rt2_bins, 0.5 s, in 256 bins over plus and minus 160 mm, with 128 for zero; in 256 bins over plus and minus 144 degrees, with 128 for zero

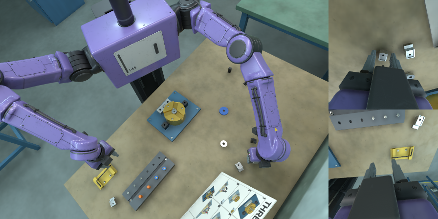R 399 -311 131, 0 0 -100, 45 -89 0, 47. L 658 226 25, 0 0 -100, -45 -90 0, 42. Base. Camera 678 -68 898, -44 6 -90, 43 89 -15

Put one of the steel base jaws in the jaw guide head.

0 128 128 128 128 128 128 128 127 127 136 128 128 128 220 128 128 128
